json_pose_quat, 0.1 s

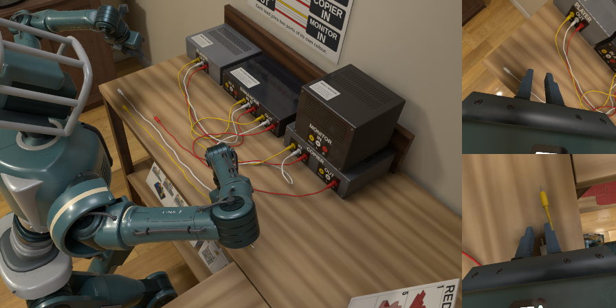R 401 -284 17, 2 -49 -87, -100 -5 0, 21. L 415 354 204, 42 28 -86, 57 -82 0, 23. Base. Camera 1 -793 993, 39 55 -73, 83 -56 2
{"right": {"position": [0.401, -0.284, 0.017], "rotation": [0.177, 0.701, -0.666, 0.185], "gripper": 0.021}, "left": {"position": [0.415, 0.354, 0.204], "rotation": [0.077, -0.922, -0.286, -0.250], "gripper": 0.023}, "base": [0.000, 0.000, 0.000]}

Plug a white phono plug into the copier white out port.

{"right": {"position": [0.401, -0.282, 0.017]}}
